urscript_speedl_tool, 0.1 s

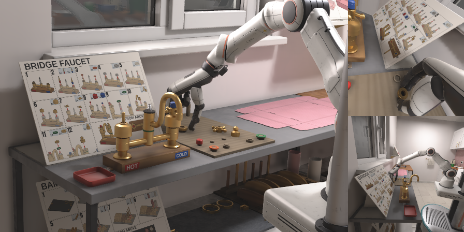R 52 525 1851, 0 100 -1, -100 0 6, 35, tips 21 37 177, 34 93 179, 9 92 178, -14 61 80, -31 59 73. Base. Camera 559, 1 26 97, 100 -4 0

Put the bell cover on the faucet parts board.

speedl(in_tool([0.031, -0.002, -0.115, 0.00, 0.00, 0.00]), a=5)
rq_move(151)
set_thumb([0.000, -0.012, 0.000])
set_index([0.000, 0.021, 0.000])
set_middle([0.000, 0.021, 0.000])
set_ring([0.000, -0.002, 0.028])
set_little([0.001, 0.000, 0.029])
set_base([0.000, 0.000, 0.00])
